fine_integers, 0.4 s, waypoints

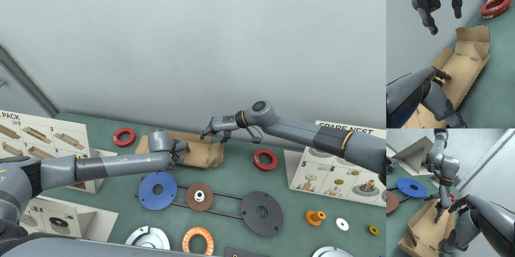R 534 -30 134, 2 27 -96, 5 96 27, 47, tips 16 3 124, 27 89 125, 6 44 75, -13 40 67. L 489 108 23, -15 7 -99, -89 43 16, 72, tips 17 13 122, 29 -107 123, 6 -44 75, -13 -40 67. Base. Head 6 52. Camera 122 8 717, 61 6 -79, 10 -99 0
53428,-3030,13437,799,30981,4227,4690,1647,325,12365,2745,8949,12499,560,4381,7498,-1308,3999,6669,48887,10779,2270,16172,-25819,-2082,7170,1744,1276,12196,2921,-10737,12284,560,-4351,7494,-1308,-3995,6681,0,0,0,1033,9085

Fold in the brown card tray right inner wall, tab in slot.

53646,-3089,13334,809,30976,4331,5495,1646,-385,12364,2796,9707,12500,560,4356,7466,-1309,4044,6677,48649,11075,1248,16063,-25624,-2692,7158,1790,1310,12137,2928,-11003,12059,560,-4349,7484,-1297,-3995,6672,-1,0,4,1013,9064
